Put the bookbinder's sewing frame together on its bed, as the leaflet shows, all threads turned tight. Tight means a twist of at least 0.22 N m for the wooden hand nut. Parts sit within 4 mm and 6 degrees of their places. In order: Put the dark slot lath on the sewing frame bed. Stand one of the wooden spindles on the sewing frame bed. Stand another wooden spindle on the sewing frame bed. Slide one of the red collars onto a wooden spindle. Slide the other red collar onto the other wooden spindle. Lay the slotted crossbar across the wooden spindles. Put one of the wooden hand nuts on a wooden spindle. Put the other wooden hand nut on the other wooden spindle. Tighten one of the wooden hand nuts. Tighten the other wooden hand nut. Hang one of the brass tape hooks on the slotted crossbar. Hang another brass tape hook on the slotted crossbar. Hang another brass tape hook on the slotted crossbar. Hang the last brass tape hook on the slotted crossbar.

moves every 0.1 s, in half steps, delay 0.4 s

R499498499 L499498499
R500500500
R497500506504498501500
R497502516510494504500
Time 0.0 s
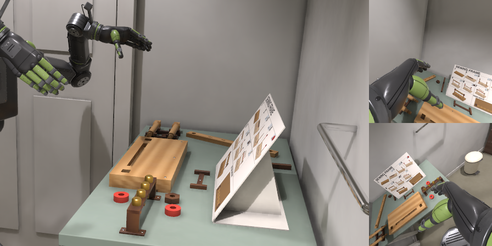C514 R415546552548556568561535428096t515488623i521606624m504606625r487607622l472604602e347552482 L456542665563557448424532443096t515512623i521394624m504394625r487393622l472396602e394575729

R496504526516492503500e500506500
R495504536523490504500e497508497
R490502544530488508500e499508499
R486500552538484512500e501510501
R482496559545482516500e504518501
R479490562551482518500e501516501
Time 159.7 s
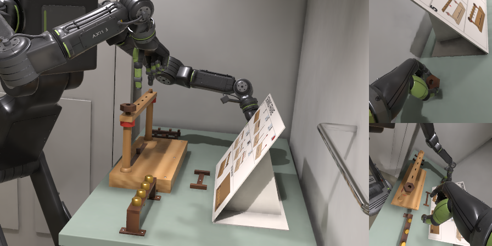C514 R473551565498600500535500594037t515511624i515582625m506544574r490540566l478539560e406534516 L565617655500600500444500583021t515478624i515429625m506456563r490459557l478459552e484560704

L485398481499500504500
L485396481499500504500
L482394478499500504500
L480398474499500504500
L477400472499500504500
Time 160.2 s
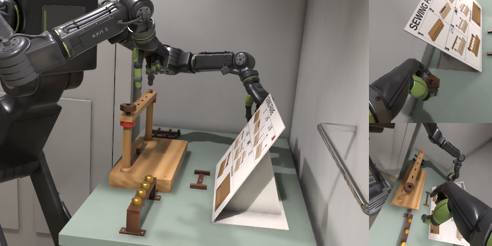C514 R473551565498600500535500594037t515511624i515582625m506544574r490540566l478539560e405534516 L562590650498600500444499583021t515478624i515429625m506455563r490457556l478458551e487551709

L474406466499498504500
L462428450502494504500
L451456432503492505500
L443488422503488503500
L442510418504482498500
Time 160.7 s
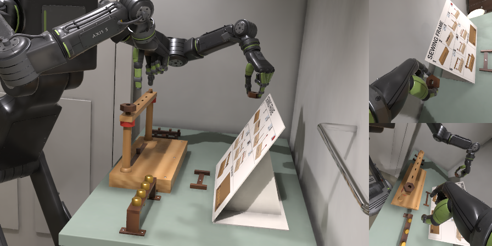C514 R473551565498600500535500594037t515511624i515582625m506544574r490540566l478539560e406534516 L557563644494600499444498583021t515478624i515429625m506455563r490457556l478458551e493543706

L440512420504478496500
L445502427501478493500
L451490438500480492500
L459484450500482492500
L470484462498486493500
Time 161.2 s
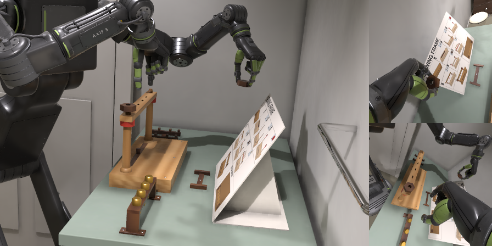C514 R473551565498600500535500594037t515511624i515582625m506544574r490540566l478539560e406534516 L543557625493600502434494575021t515478624i515429625m506455563r490457556l478458551e496546697

L479488473498490496500
L486492485
hold
hold
hold
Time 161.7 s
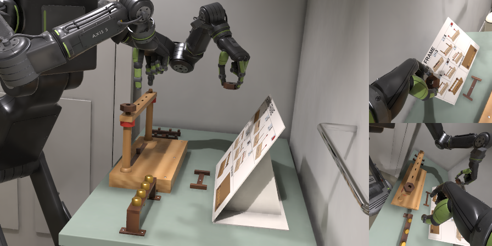C514 R473551565499600500535500594037t515511624i515582625m506544574r490540566l478539560e406534516 L533555611500600500422500563021t515478624i515429625m506455563r490457556l478458551e498548688

L497498500
hold
L497500500501498499500
hold
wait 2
B498498504
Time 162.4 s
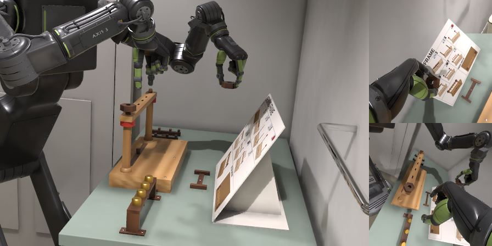C514 R473551565499600500535500594037t515511624i515582625m506544574r490540566l478539560e406534516 L532554609501600500421500561021t515478624i515429625m506455563r490457556l478458551e498548687

B491493514
B481485529
B471477543
B463470555
B458465563
